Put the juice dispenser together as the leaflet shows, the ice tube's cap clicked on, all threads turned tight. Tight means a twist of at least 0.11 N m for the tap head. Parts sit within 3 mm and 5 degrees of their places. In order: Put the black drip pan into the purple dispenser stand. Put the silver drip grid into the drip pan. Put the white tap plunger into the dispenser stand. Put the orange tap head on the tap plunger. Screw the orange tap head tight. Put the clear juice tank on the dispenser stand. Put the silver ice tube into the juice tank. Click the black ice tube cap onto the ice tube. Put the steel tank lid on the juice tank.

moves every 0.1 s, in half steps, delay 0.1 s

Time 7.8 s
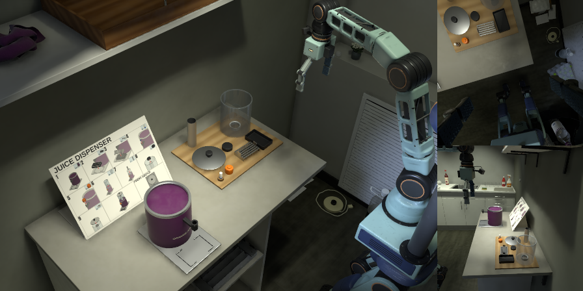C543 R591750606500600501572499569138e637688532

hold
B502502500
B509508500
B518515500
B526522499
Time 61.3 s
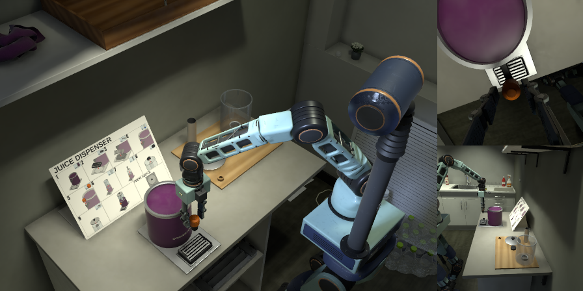C543 R487814503499600501570500572047e564702494

R500500500501392497500
R500500500499392498500
R500500500499392498500
R500500500500390500500
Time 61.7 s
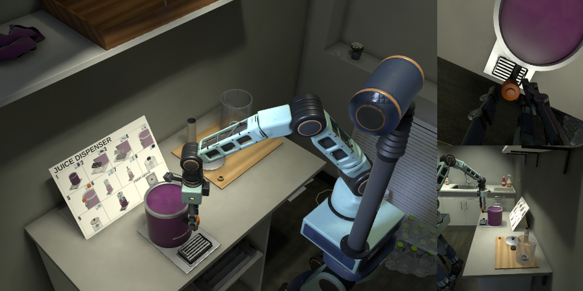C543 R487814503500600501485499599047e563701501

R500500500500392500500
R500500500500392500500
R500500500501392497500e498500521
R500500500501392497500
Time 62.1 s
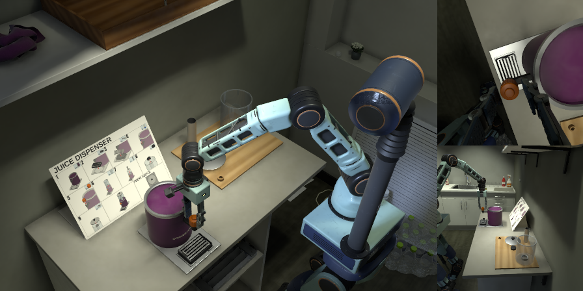C543 R487814503499600501423499564047e563700506

R500500500499390498500
R501500502500392500500
R500500500500394500500
R499500498499392498500e498502521
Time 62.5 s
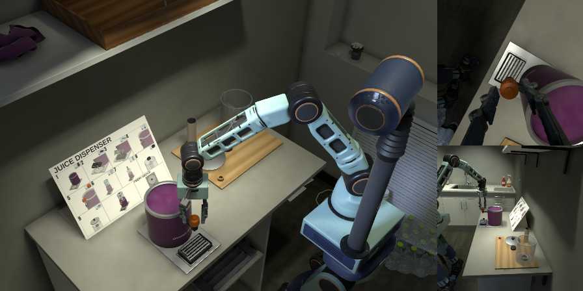C543 R487814503500600502402500478047e562700513

R500502500499390498500
R502500499500398500500
R501500502500436500500
R500500500500478500500
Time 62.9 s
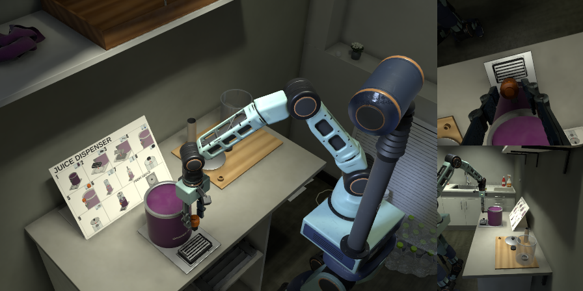C543 R487814503500600501440501420047e562701517

hold
R500500500500500500481
hold
hold
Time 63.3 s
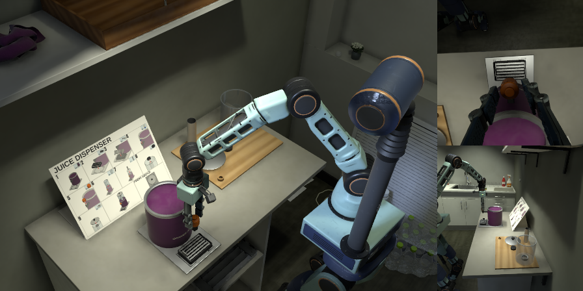C543 R487814503500600501448501415046e562701518

hold
hold
hold
R500500500500508500495
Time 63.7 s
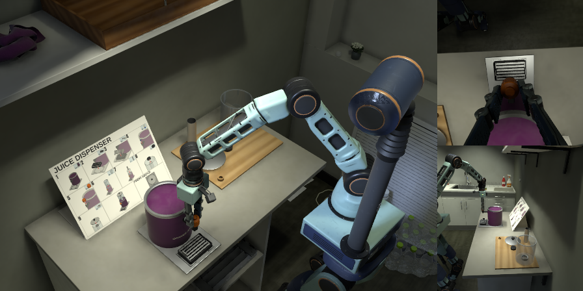C543 R487814503500600501448501415033e562701518

R500500500500546500500
R500500500500588500500
R499500498501606502500
R499500498501608502500
